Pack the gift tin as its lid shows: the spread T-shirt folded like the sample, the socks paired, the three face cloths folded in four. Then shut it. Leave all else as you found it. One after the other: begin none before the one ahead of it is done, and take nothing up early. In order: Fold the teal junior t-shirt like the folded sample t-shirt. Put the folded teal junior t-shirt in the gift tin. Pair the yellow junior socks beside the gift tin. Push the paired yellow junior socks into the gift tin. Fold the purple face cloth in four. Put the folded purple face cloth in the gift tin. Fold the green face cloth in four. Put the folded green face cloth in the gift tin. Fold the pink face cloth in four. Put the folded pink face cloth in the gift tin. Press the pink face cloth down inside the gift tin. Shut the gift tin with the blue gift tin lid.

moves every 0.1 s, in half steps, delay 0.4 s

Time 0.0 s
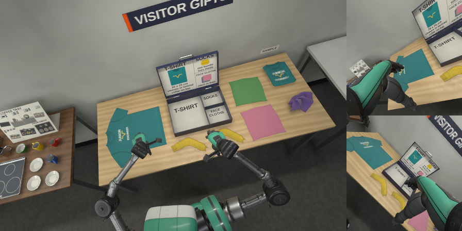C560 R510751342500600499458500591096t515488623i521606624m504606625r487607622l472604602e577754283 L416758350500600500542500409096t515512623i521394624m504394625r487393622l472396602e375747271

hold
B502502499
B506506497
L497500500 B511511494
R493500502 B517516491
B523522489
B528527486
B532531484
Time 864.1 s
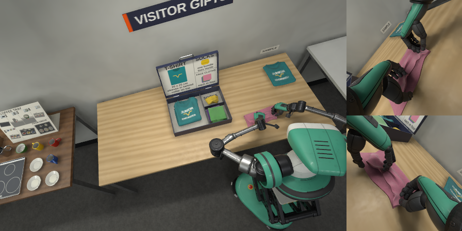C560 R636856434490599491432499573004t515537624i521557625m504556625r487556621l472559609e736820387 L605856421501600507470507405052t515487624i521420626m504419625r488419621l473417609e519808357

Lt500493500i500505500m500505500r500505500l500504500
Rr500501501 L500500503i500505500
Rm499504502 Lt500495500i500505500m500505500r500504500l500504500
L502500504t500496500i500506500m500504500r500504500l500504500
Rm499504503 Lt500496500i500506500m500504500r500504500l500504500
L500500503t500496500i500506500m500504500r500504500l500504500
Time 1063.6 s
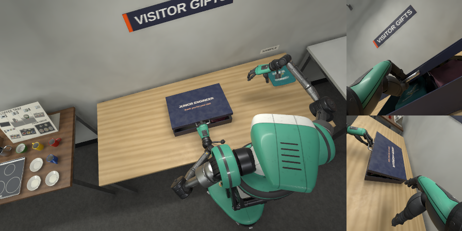C560 R594781461500600500405501530096t515488623i521606624m504606626r488607621l472604603e662757390 L499828409483564575514576437000t514459623i523451625m505453622r490457556l478459551e465782293

L502504494500500500500
hold
hold
L502506494
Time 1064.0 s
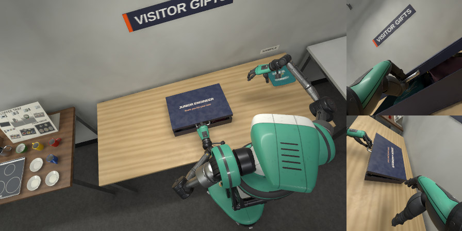C560 R594781461500600500405500530096t515488623i521606624m504606626r488607621l472604603e662757390 L499831408483565575514576437000t514459623i523451625m505453622r490457556l478459551e466783293

L502508494
L502512494
L502514494
L502516494
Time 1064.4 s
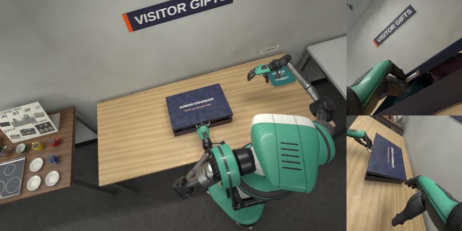C560 R594781461500600500405501530096t515488623i521606624m504606626r488607621l472604603e662757390 L499831408483564575514577437000t514459623i523451625m505453622r490457556l478459551e466783293

L502516494
L502516494
L502518494
L502518494
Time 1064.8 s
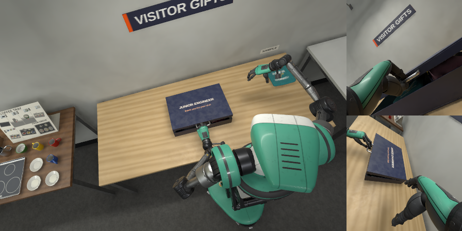C560 R594781461500600500405500530096t515488623i521606624m504606626r488607621l472604603e662757390 L499833408483564575514577437000t514459623i523451625m505453622r490457556l478459551e467783294

L502516494
L502516494
L502516494
L502516494
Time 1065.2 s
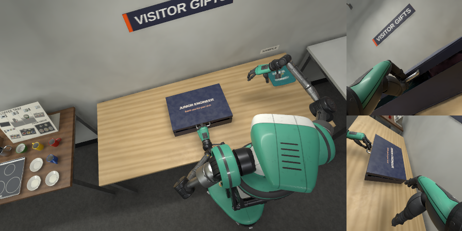C560 R594781461500600500405500530096t515488623i521606624m504606626r488607621l472604603e662757390 L499836408484564575514577437000t514459623i523451625m505453622r490457556l478459551e468785294

L502518494
L502518494
L501516496
L501514496
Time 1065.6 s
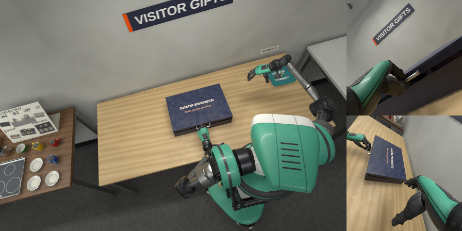C560 R594781461500600500405501530096t515488623i521606624m504606626r488607621l472604603e662757390 L499838407484564575514577437000t514459623i523451625m505453622r490457556l478459551e469785294

L502512494t500485494
L502510494
L501510496t503484493i499508497
hold
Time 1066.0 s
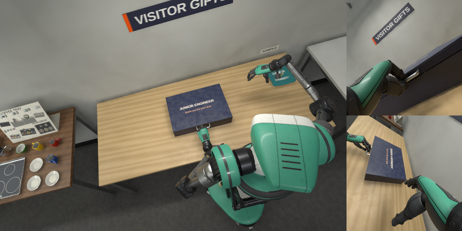C560 R594781461500600500405500530096t515488623i521606624m504606626r488607621l472604603e662757390 L499841407483564575514577437000t514459623i523451625m505453622r490457556l478459551e470786295

hold
hold
L504510495500500500500t501493497i498505498m500502499
Lt500501500i499500500m500500501
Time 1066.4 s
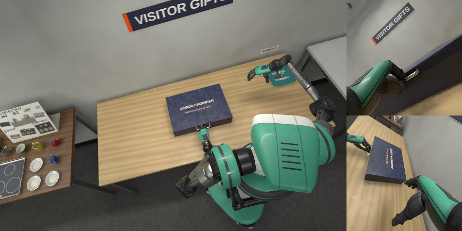C560 R594781461500600500405500530096t515488623i521606624m504606626r488607621l472604603e662757390 L499842407483564575514577437000t516456622i525449626m505452622r490457556l478459551e470787295

L504508493t500502500i499499500m500499500
L502504491t499502501i500499500m500498500
L502504491t499502500i500499499m500497499
L504502493t499503500i500499499m500497500
Lt499510501i500493499m500490502r500502504l500500502
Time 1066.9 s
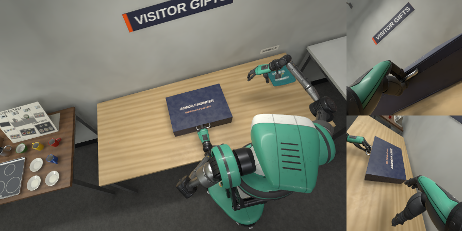C560 R594781461500600500405500530096t515488623i521606624m504606626r488607621l472604603e662757390 L499842407483564575514577438000t516458622i525446627m505452623r490457556l478459551e471787295

L501500496t499514502i499487499m501486503l500501503
Lt500511501i498486498m501487502r500502507l501502506
Li498494500m501492501
Ll500500503
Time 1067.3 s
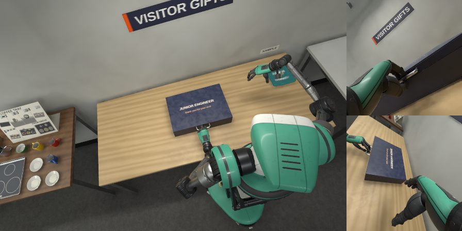C560 R594781461500600500405500530096t515488623i521606624m504606626r488607621l472604603e662757390 L499843406484564575514577438002t515462623i526442626m505447623r490457557l478459551e470787294

L500500500t500501500i500502501m501496501r500500502l500500502
Lr500500502l500500502
Lm501496501
Lm500496501r500500501
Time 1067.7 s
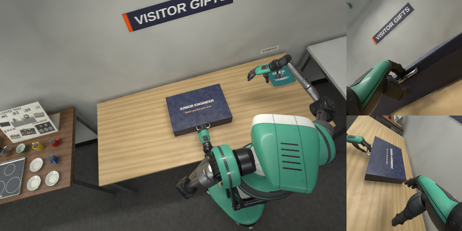C560 R594780461500600500405500530096t515488623i521606624m504606626r488607621l472604603e662757390 L499843405483564575514577438024t515473624i524432625m506435625r490459563l479460557e470787294

hold
Lr500500501
L500498500m500497501
L500494497
L501492493
L502490488m500501500
L504488485
L503486484m500502499
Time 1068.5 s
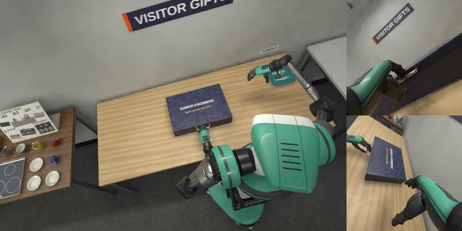C560 R594780461500600500405500530096t515488623i521606624m504606626r488607621l472604603e662757390 L499842405483564575514577438026t515473624i524433625m506431626r490459566l478460559e470786294

L503486484
L503486484m500501500
L503488487
L503490490
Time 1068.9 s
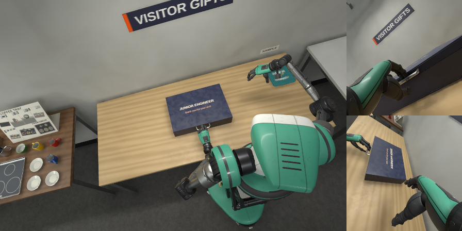C560 R594780461500600500405500530096t515488623i521606624m504606626r488607621l472604603e662757390 L500840403483564575514577437026t515473624i524433625m506431626r490459566l478460559e469785292

L502492491
L499494494
L500496497
hold
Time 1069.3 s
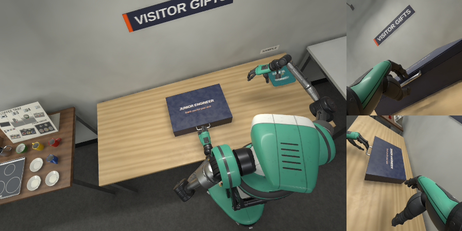C560 R594781461500600500405500530096t515488623i521606624m504606626r488607621l472604603e662757390 L501837400483564575514577437025t515473624i524433625m506433625r490459566l478460559e467783290

hold
hold
hold
L500502500
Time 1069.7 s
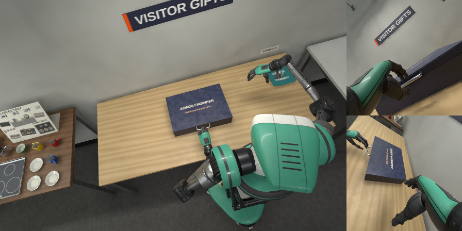C560 R594781461500600500405500530096t515488623i521606624m504606626r488607621l472604603e662757390 L501836399483564575514577437025t515473624i524433625m506433625r490459566l478460559e467782289

L500504503
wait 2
Lt500501500i500499500m500499500
L497496497500502500500t500507500i500493500m500494500
L494492492t500512500i500488500m500488500
L491488489500504500500t500516500i500484500m500484500
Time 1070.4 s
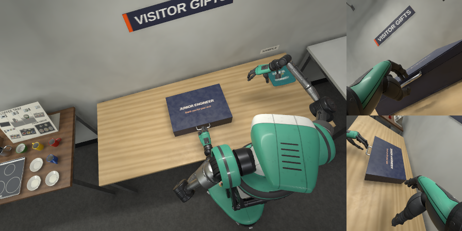C560 R594781461500600500405500530096t515488623i521606624m504606626r488607621l472604603e662757390 L501837399483564575514577437025t515473624i524433625m506433625r490459566l478460559e467783290

L489484488500506500500t500518500i500483500m500483500
L486480486500508500500t500518500i500483500m500483500
L486478483500508500500t500518500i500483500m500483500
L486478483500508500500t500514499i500487499m500484499
L486478483500510500500t500510498
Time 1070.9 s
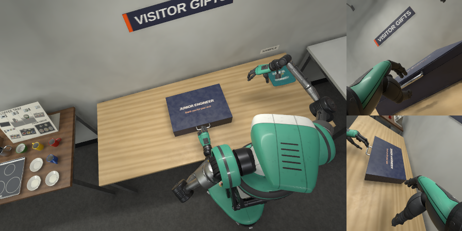C560 R594780461500600500405500530096t515488623i521606624m504606626r488607621l472604603e662757390 L499835398485564575513577437054t515487624i524418626m506418626r490459566l478460559e464779289

L484478484500510500500t500505499i500495499
L484478484500508500500m500498500
L486478483500508500500
L484478482500508500500
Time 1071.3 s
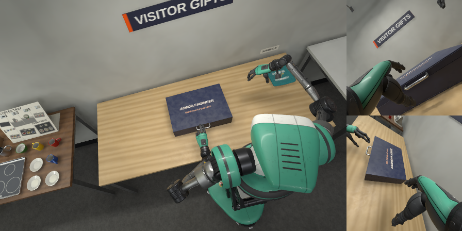C560 R594780461500600500405500530096t515488623i521606624m504606626r488607621l472604603e662757390 L497831394490564576509577436096t515508624i524398625m507397625r490459566l478460559e458770288

L484478482500508500500
L484478484502508501500
L484478484502508501500
L484478484500508500500
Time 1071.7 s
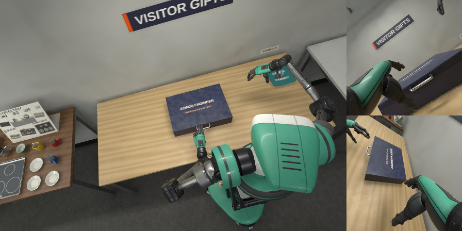C560 R594781461500600500405500530096t515488623i521606624m504606626r488607621l472604603e662757390 L494826391495564576505576436096t515512623i524394624m507393625r490459566l478460559e452761288

L484478484500508500500
L484478484500508500500
L486478483500508500500
L486478483500508500500
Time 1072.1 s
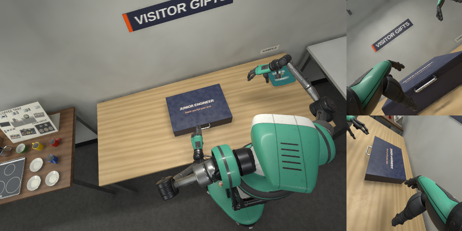C560 R594780461500600500405500530096t515488623i521606624m504606626r488607621l472604603e662757390 L490821387499564577500577436096t515512623i524394624m507393625r490459566l478460559e448750291

L486478483500508500500
L484478484500508500500
L486480486500508500500
L489484488500506500500
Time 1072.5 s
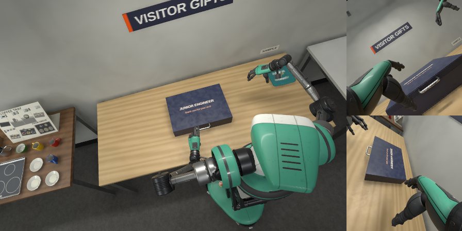C560 R594780461500600500405500530096t515488623i521606624m504606626r488607621l472604603e662757390 L487816383504564577497577436096t515512623i524394624m507393625r490459566l478460559e445739295

L492488491500504500500
L495492493500504500500
L497496497
hold
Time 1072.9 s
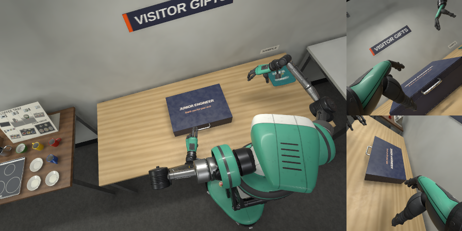C560 R594781461500600500405500530096t515488623i521606624m504606626r488607621l472604603e662757390 L484812380509564576493577436096t515512623i524394624m507393625r490459566l478460559e444729299

hold
hold
hold
hold
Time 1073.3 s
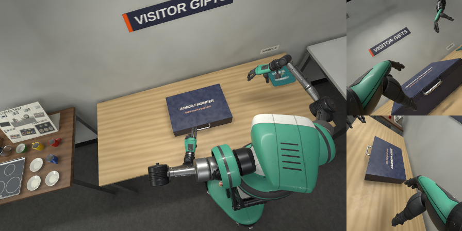C560 R594780461500600500405500530096t515488623i521606624m504606626r488607621l472604603e662757390 L484811379510564576492576436096t515512623i524394624m507393625r490459566l478460559e444727300

hold
hold
hold
hold
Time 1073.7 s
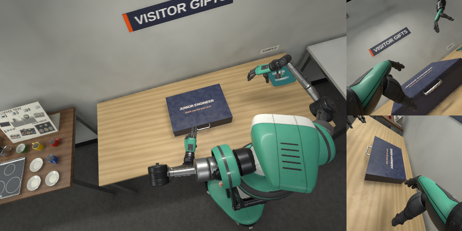C560 R594780461500600500405500530096t515488623i521606624m504606626r488607621l472604603e662757390 L484811379510564576492577436096t515512623i524394624m507393625r490459566l478460559e444727300

hold
hold
hold
hold
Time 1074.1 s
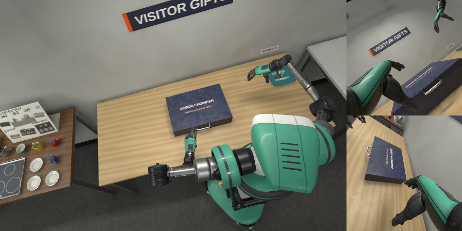C560 R594780461500600500405500530096t515488623i521606624m504606626r488607621l472604603e662757390 L484811379510564576492577436096t515512623i524394624m507393625r490459566l478460559e444727300

done
